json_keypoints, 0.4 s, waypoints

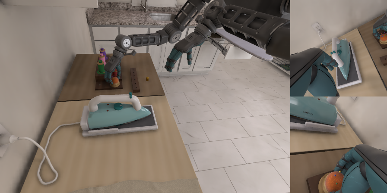R 625 -205 48, -1 -1 -100, 91 42 -1, 41, tips 15 16 124, 24 72 126, 6 72 125, -11 43 55. L 395 60 254, 0 0 -100, -100 0 0, 96, tips 15 12 123, 21 -106 124, 4 -106 125, -13 -107 122. Base. Camera 778 494 567, -34 -65 -68, -91 42 6
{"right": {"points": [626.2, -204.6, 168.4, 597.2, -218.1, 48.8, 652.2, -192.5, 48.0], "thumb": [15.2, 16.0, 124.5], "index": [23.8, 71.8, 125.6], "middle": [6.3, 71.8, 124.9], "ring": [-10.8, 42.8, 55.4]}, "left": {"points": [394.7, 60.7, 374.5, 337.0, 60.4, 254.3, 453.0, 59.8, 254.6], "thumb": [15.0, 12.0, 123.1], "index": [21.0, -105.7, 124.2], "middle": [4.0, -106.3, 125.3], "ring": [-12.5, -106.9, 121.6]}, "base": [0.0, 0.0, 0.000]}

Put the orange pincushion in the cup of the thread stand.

{"right": {"points": [624.8, -205.2, 159.2, 603.9, -214.7, 39.2, 645.4, -195.3, 39.2], "thumb": [16.3, 31.7, 122.3], "index": [22.7, 62.9, 123.4], "middle": [6.3, 64.9, 123.1], "ring": [-10.8, 42.8, 55.3]}, "left": {"points": [395.1, 60.2, 374.5, 337.1, 60.2, 254.5, 453.1, 60.2, 254.5]}, "base": [0.0, -0.1, 0.000]}
